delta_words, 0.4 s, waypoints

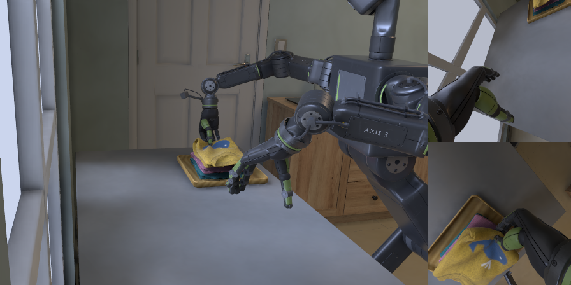R 3 478 1697, 24 67 -71, -22 75 63, 1, tips 14 40 123, 21 56 126, 4 56 125, -12 51 122, -28 52 109. L 117 356 898, 0 100 1, 77 1 -64, 96, tips 15 12 123, 21 -106 124, 4 -106 125, -13 -106 121, -28 -104 102. Base. Camera 1331, 1 27 96, 100 -4 0

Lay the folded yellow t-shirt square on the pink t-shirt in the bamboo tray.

R down 1 tipaway 2 tipleft 1 open 24t501484501i500514500m500515501r500516500l499516501 L right 0 tipaway 0 close 1t500500500i500500500m501499500r500500500l500501500
